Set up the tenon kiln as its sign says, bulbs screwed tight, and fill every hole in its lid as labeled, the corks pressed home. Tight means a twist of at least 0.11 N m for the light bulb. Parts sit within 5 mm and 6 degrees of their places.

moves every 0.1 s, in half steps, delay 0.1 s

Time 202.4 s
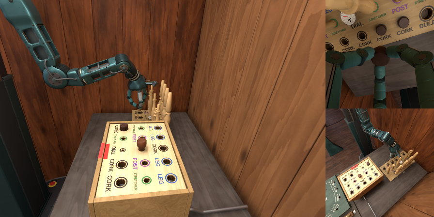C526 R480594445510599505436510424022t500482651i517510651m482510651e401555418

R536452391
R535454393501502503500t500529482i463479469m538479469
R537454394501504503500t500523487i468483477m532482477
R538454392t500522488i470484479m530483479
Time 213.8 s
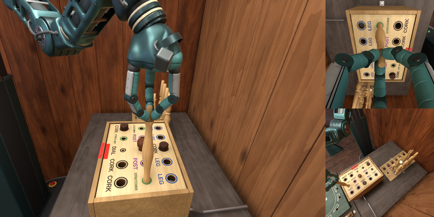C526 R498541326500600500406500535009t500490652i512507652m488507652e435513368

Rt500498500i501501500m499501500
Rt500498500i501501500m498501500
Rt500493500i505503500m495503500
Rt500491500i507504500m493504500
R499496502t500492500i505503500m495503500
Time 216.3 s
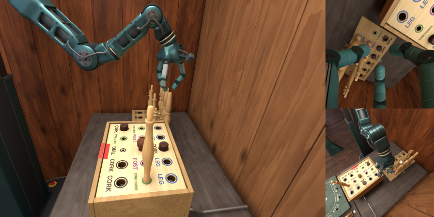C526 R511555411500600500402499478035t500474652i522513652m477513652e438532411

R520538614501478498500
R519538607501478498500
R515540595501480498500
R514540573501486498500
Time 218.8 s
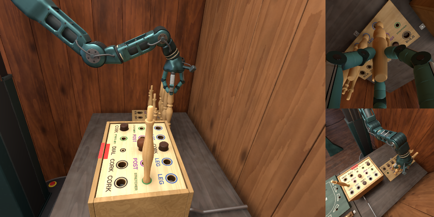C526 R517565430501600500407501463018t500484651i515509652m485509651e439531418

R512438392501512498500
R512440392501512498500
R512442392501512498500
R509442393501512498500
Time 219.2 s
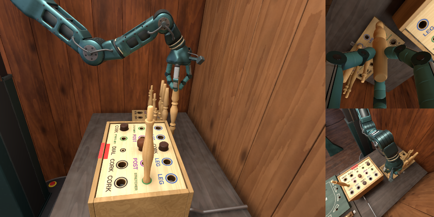C526 R520552407503600501404503471018t500484651i515509651m485509651e443524406

R507442393500512496500
R507442393500512496500
R505442392501514498500
R503442393501512498500
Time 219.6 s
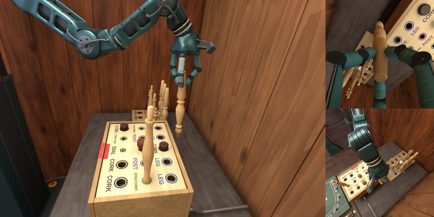C526 R522540383505600501402505480018t500484651i515509651m485509651e447515393

R499444392500512496500
R495446390500512496500
R488452387500512500500
R482464387500512504500
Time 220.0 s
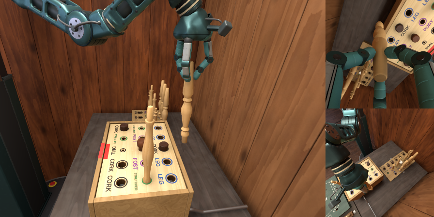C526 R521528359507600501401507489018t500484651i515509651m485509651e447502379

R475478386500512506500
R472492394497512507500
R472502411497510507500
R480510433498506506500
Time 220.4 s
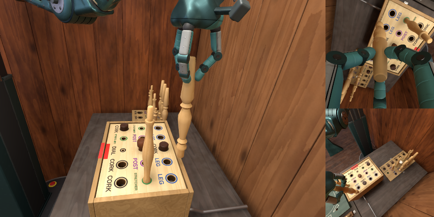C526 R516525335502600500400502498018t500484651i515509651m485509651e445489368

R490518461499504502500
R496520483
R500512496
hold
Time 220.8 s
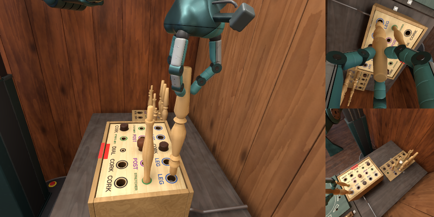C526 R513528328500600500400500501018t500484651i515509651m485509651e443486365

hold
hold
R496506500
R495514502
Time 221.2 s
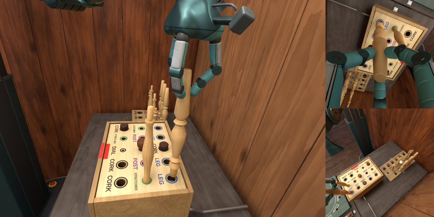C526 R513528328500600500400500501018t500484651i515509651m485509651e443487365

R496520500
R500520500
R500526500
R499530502
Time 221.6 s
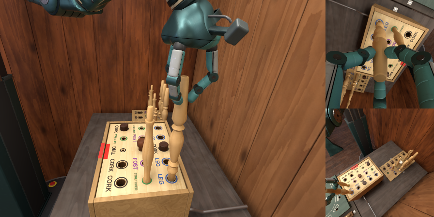C526 R513533328500600500400500501018t500484651i515509651m485509651e443491366

R499530502
R500526500t500512494i483491490m517490490
R500518500t500504498i494497497m506497497
R500508500t500499500i501500500m499500500
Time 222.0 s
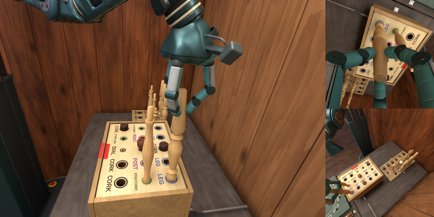C526 R513539328500600500400500501018t500483651i515509652m485509652e442494366

Rt500499500
Rt500498500i501501500m499501500
Rt500498500i502501500m498501500
R500502500t500495500i505503500m495503500
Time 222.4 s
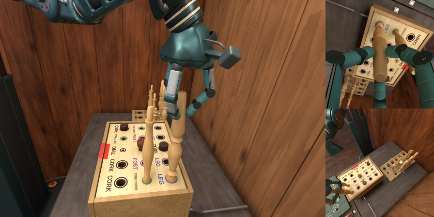C526 R513540328500600500400500501023t500480652i517510652m482510652e442494366

Rt500494500i505503500
R500496500
R499486502t500497501
R499472502
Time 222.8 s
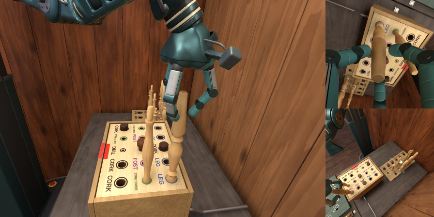C526 R513539328500600500400500501034t500475652i522513652m478513652e442493366

R500456500
R500444500
R497444501
R496450509t500505500i497498501m503498501
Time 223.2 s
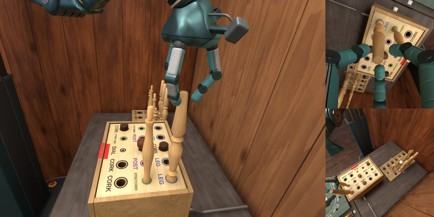C526 R513528328501600500400501501035t500474653i522513652m478513652e443488365

R489466526499500502500
R483484547499498502500t500501500i499500500m501500500
R479508572499494502500t500507497i491495496m509495496
R479530589499492502500t500501500i498499500m501499500
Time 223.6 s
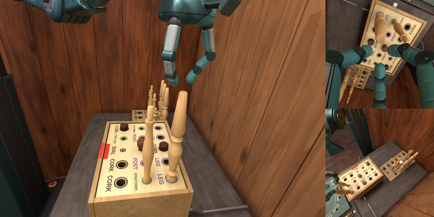C526 R509524337500600499400500499026t500479652i519511652m482511652e443498370

R484550602502490501500
R489560606502488501500
R492564605502488501500
R491564602501488503500
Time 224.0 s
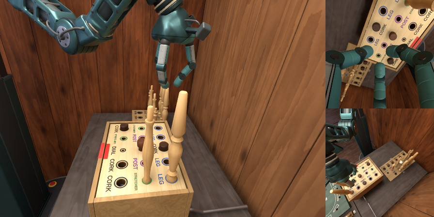C526 R507536360500600499400500491025t500479652i518510653m482511653e441517382

R491566602502488501500
R492564603502488501500
R492564603500486500500
R492564603500486500500
